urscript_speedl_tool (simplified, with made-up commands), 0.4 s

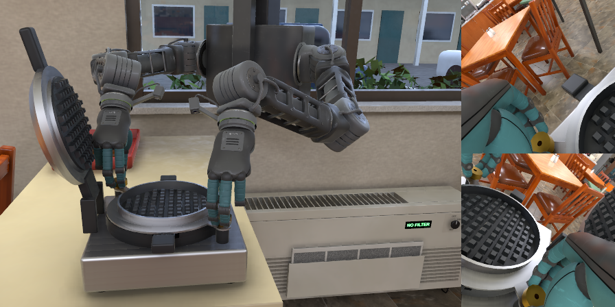R -216 294 772, -1 100 0, 0 0 -100, 21, tips 14 29 124, 24 65 125, 6 65 124, -10 41 61. L -8 293 615, 0 100 0, 12 0 99, 21, tips 16 -29 124, 24 -65 125, 6 -65 125, -10 -40 60. Base. Camera 1261, 1 29 96, 100 -2 0

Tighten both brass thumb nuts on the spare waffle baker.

right: speedl(in_tool([-0.001, -0.001, 0.004, 0.01, 0.01, 1.77]), a=5)
right: rq_move(238)
right: set_thumb([0.000, 0.000, 0.000])
right: set_index([0.000, 0.000, 0.000])
right: set_middle([0.000, 0.000, 0.000])
right: set_ring([0.000, 0.003, -0.007])
left: speedl(in_tool([-0.002, 0.000, -0.001, -0.01, 0.00, 1.78]), a=5)
left: rq_move(238)
left: set_thumb([0.000, 0.000, 0.000])
left: set_index([0.000, 0.000, 0.000])
left: set_middle([0.000, 0.000, 0.000])
left: set_ring([0.000, -0.004, -0.006])
set_base([0.000, 0.000, 0.000])
